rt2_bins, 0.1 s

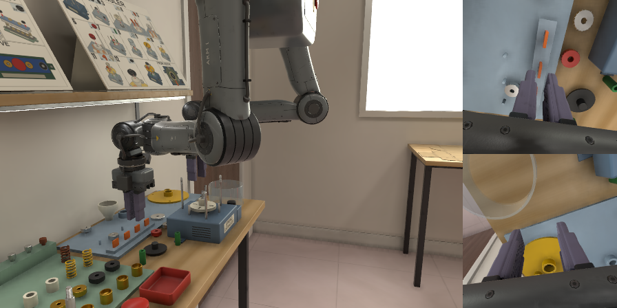R 282 -187 103, 0 0 -100, 18 98 0, 45. L 330 96 64, 0 0 -100, -100 2 0, 15. Base. Camera -174 819 383, 31 -93 -19, -95 -31 -1

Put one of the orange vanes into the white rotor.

0 128 128 128 128 128 128 133 128 128 127 128 128 128 216 128 128 128
